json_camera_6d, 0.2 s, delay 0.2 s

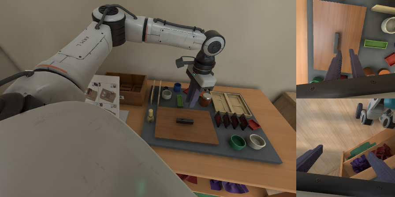R 366 323 -6, 0 72 69, -66 -52 55, 128. L 191 18 540, 0 72 69, -15 -69 71, 21. Base. Head 49 44. Camera 531, 0 -72 -69
{"right": {"position": [0.366, 0.323, -0.006], "rotation": [-0.756, 0.455, -0.471, -0.655, -0.523, 0.545], "gripper": 0.128}, "left": {"position": [0.191, 0.018, 0.540], "rotation": [-0.989, 0.098, -0.107, -0.145, -0.687, 0.712], "gripper": 0.021}, "base": [0.000, 0.000, 0.000], "head": [0.855, 0.766]}

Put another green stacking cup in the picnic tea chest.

{"right": {"position": [0.366, 0.323, -0.006], "rotation": [-0.756, 0.455, -0.471, -0.655, -0.524, 0.544], "gripper": 0.128}, "left": {"position": [0.276, 0.053, 0.503], "rotation": [-0.998, 0.054, -0.043, -0.068, -0.693, 0.718], "gripper": 0.021}, "base": [0.000, 0.000, 0.000], "head": [0.855, 0.767]}
